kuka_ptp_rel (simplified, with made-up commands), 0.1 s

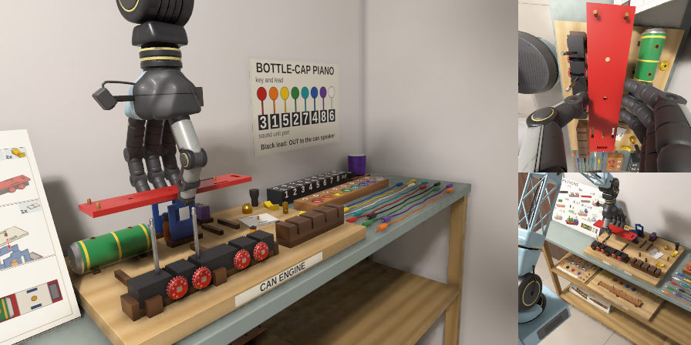R joints -18 42 -3 96 2 40 8, 745 201 165, 3 0 -100, 99 12 3, 52, tips 0 -38 176, 30 38 178, 0 38 178, -30 38 178. Torso joints 595. Camera 229 402 280, 80 -57 -19, -59 -81 -6

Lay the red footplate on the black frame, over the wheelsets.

PTP_REL {A1 -0.23, A2 -1.60, A3 0.06, A4 2.86, A5 0.03, A6 -1.06, A7 0.18}
GRIP(37.5)
